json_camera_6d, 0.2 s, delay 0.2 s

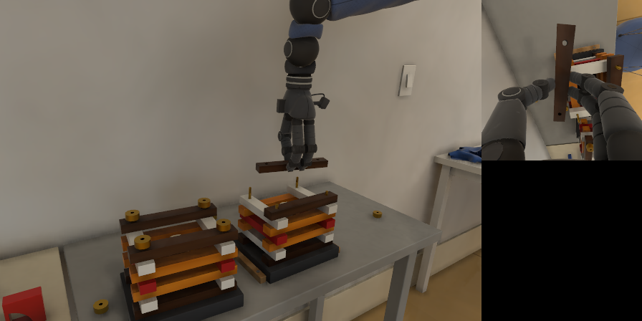R 130 -1 844, -3 95 32, 29 31 -90, 20, tips 0 -22 176, 15 21 178, -15 21 178. Base. Camera 456, 2 -95 -31
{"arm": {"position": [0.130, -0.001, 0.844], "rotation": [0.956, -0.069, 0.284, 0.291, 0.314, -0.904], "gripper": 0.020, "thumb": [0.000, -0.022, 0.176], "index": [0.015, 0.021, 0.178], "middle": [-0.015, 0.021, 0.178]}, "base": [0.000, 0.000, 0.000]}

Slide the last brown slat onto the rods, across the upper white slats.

{"arm": {"position": [0.073, 0.009, 0.809], "rotation": [0.853, -0.134, 0.504, 0.520, 0.283, -0.806], "gripper": 0.006, "thumb": [0.000, -0.002, 0.168], "index": [0.015, 0.004, 0.172], "middle": [-0.015, 0.004, 0.172]}, "base": [0.000, 0.000, -0.001]}
